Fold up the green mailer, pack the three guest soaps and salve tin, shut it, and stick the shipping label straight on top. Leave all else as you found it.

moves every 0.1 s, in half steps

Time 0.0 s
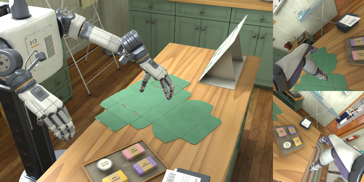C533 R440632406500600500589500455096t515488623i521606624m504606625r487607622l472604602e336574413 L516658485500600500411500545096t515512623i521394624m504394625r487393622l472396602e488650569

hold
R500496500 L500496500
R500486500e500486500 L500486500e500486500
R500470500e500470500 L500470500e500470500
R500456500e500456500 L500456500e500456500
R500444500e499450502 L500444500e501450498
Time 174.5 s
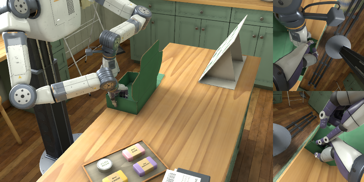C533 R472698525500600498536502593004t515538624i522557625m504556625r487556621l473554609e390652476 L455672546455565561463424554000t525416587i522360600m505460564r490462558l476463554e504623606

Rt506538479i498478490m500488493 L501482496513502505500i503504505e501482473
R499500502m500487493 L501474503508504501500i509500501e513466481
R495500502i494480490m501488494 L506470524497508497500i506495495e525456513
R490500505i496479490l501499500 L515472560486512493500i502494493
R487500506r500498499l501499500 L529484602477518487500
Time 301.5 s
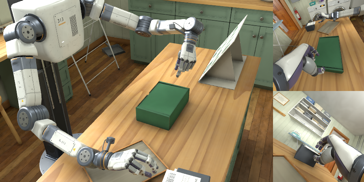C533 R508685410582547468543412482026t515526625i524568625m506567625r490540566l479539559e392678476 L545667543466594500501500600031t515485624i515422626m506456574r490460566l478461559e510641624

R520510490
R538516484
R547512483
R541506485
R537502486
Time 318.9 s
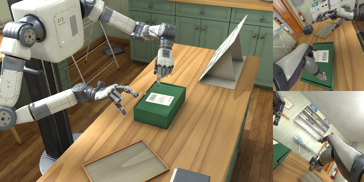C533 R490668483577547458545412484096t515489623i523602625m507606625r490540566l479539560e363677477 L522670538477597493493506600072t515512623i515394624m506456574r491460566l479461560e503652633

Ri500504499 L551478618489490477500
L549478617489490477500
L549478617487490476500
L547480617488490474500
L546480610489490477500
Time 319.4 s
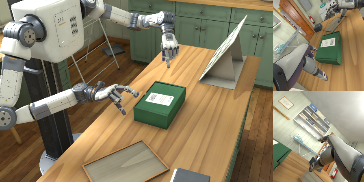C533 R490668483578547458545412484096t515488623i524606624m507607625r490540566l479539560e363677477 L533665563496598482487517598072t515512623i516394624m507456574r491460566l479461560e496648662

L531486573495494485500
L515494531
L504502501500500500500
hold
hold
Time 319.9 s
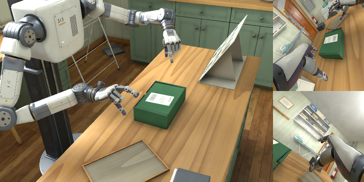C533 R490668482577547458545412484096t515488623i524606624m507607625r490540566l479539560e363677477 L538663572503598479485521597072t515512623i516394624m507456574r491460566l479461560e492645671

L497500501
hold
R499498502
hold
hold
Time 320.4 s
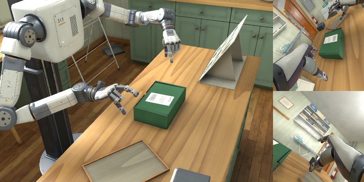C533 R490668483577547458545412484096t515488623i524606624m507607625r490540566l479539560e364677477 L538663572503598480485521597072t515512623i516394624m507456574r491460566l479461560e492645671

hold
hold
hold
hold
hold
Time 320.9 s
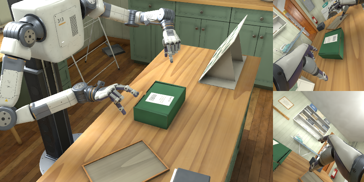C533 R490668483577547458545412484096t515488623i524606624m507607625r490540566l479539560e364677477 L537663572503598480485521597072t515512623i516394624m507456574r491460566l479461560e492645671

hold
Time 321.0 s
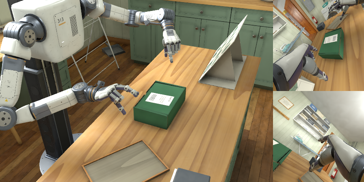C533 R490668483577547458545412484096t515488623i524606624m507607625r490540566l479539560e364677477 L537663572503598480485521597072t515512623i516394624m507456574r491460566l479461560e492645671

hold
hold
hold
hold
hold
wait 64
done
